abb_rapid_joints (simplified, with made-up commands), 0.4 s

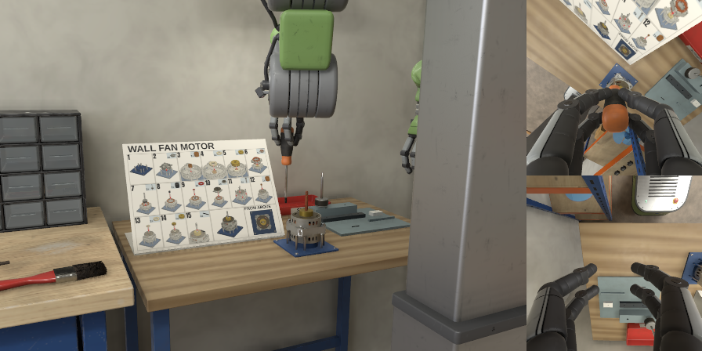R joints 28 -16 85 39 51 -138 -67, 458 -401 203, 0 -1 -100, -2 100 -1, 48, tips 19 -32 146, 18 32 147, -18 32 147, -18 -32 147. L joints -25 20 74 16 125 141 -82, 556 -25 285, 0 0 -100, 61 -79 0, 8, tips 19 13 146, 18 -11 146, -18 -11 146, -18 12 146. Torso joints 847. Base. Camera -519 538 423, 89 -41 -19, -42 -91 1
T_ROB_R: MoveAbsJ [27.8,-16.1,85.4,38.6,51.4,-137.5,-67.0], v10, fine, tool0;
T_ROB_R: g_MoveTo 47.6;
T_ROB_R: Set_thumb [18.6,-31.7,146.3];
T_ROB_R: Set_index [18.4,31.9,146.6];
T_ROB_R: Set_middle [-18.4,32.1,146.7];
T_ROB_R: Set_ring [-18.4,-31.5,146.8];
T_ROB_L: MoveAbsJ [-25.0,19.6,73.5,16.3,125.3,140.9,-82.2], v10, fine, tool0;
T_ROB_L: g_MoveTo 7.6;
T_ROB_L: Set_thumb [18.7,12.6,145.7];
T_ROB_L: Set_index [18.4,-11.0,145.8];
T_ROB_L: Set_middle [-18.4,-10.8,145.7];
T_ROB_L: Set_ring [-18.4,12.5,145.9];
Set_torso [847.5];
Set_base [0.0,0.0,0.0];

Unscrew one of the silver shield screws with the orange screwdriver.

T_ROB_R: MoveAbsJ [28.9,-15.2,86.2,37.0,52.8,-138.3,-66.0], v20, fine, tool0;
T_ROB_R: Set_index [18.4,32.0,147.3];
T_ROB_R: Set_middle [-18.4,31.4,146.6];
T_ROB_R: Set_ring [-18.4,-31.6,146.8];
T_ROB_L: MoveAbsJ [-26.8,23.4,70.8,14.5,126.4,139.6,-97.4], v50, fine, tool0;
T_ROB_L: g_MoveTo 0.0;
T_ROB_L: Set_thumb [18.1,2.1,141.2];
T_ROB_L: Set_index [20.4,7.0,136.7];
T_ROB_L: Set_middle [-16.4,6.2,137.7];
T_ROB_L: Set_ring [-17.4,-8.5,135.9];
Set_torso [845.2];
Set_base [-0.1,0.0,0.0];
